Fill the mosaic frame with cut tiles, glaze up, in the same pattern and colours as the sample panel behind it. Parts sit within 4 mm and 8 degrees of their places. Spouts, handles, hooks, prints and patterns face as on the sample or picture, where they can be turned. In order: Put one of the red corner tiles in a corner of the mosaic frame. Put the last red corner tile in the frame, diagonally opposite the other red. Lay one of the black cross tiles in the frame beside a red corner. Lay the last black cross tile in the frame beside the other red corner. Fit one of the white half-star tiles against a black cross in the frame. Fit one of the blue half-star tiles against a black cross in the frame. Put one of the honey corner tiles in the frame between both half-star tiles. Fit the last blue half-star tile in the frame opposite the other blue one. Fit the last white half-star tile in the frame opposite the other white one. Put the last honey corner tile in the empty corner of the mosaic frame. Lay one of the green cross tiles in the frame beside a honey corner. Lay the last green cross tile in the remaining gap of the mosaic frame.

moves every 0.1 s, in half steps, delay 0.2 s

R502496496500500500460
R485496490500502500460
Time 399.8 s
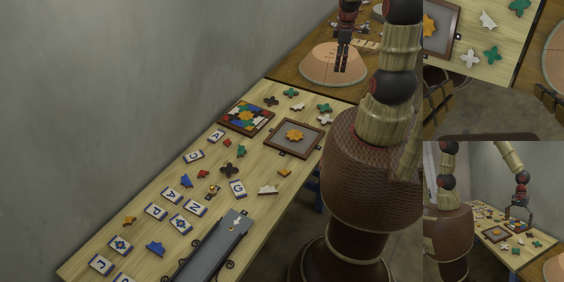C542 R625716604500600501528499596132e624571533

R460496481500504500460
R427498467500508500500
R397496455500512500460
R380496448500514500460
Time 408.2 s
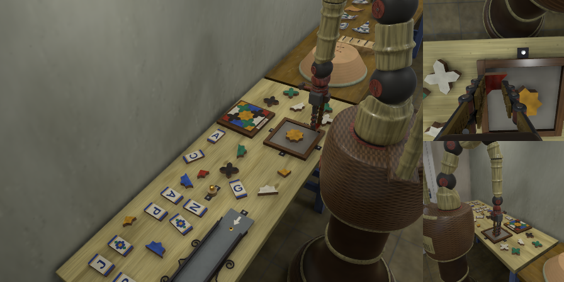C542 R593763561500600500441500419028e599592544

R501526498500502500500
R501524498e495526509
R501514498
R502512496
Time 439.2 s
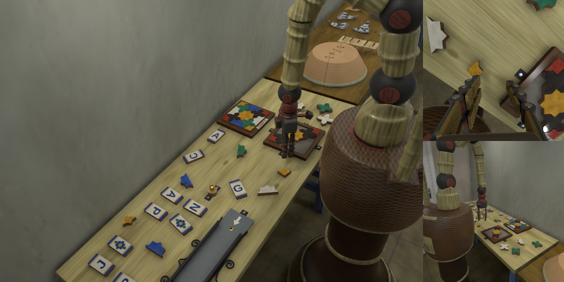C542 R551756511500600501492499600047e571585504

R427506403497504501500
R428518406497504501500
R439534419
R456544439499502502500
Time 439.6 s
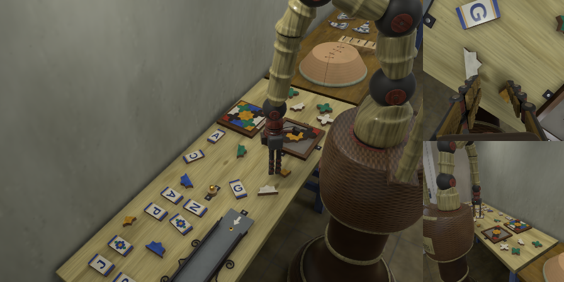C542 R535758491501600501495499600047e562587488

R474542463
R490528485496502503500
R499514497
hold
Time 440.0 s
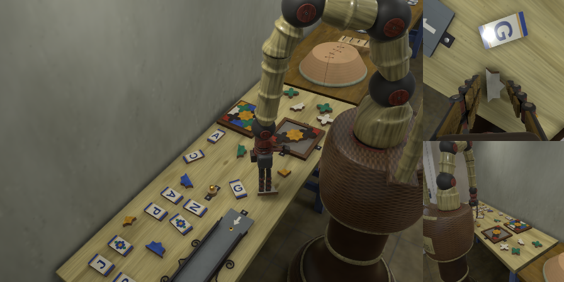C542 R526766479501600501496499600047e552595478

hold
R502498501500500500500
hold
R502498501
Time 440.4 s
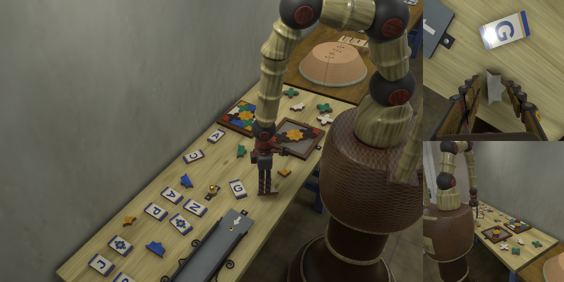C542 R526767479500600500497500600047e551597478

hold
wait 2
R504496502
R503496504
hold
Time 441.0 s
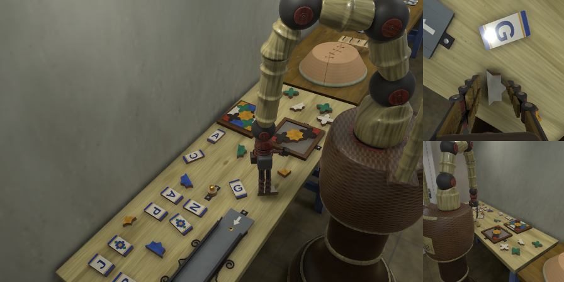C542 R526768479500600500497500600047e550597478

R504498502
hold
R502500501
R497508501
R495520502
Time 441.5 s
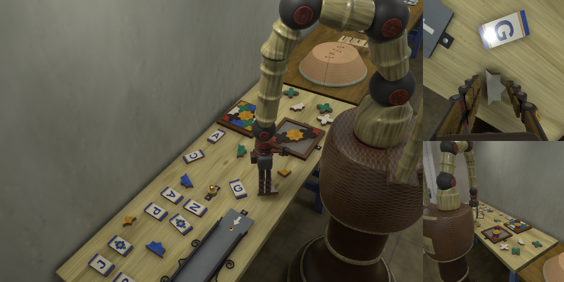C542 R526768479500600500497500600047e550597479

R495526502
R499524502
R499514502
R504506502500500500477
